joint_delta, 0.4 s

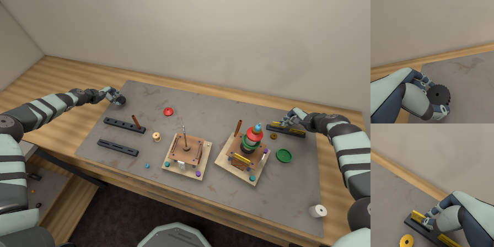R joints 99 35 47 48 15 -29 -38, 698 -291 72, -1 42 -91, 100 1 0, 0, tips 13 31 105, 14 43 105, 5 38 55, -8 35 48. L joints 108 51 24 61 -5 -17 -15, 643 448 50, 23 -49 -84, -91 -42 0, 30, tips 13 -9 104, 12 -66 105, 6 -37 55, -8 -35 49. Torso joints 679. Base. Camera 219 -87 675, 50 23 -83, 32 -94 -7

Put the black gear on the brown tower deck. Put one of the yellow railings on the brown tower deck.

R514504497510507499501500t501509497i500498498m500500500r500500500 L521502493514511500499485t500492499i501507499m500500500r500500500
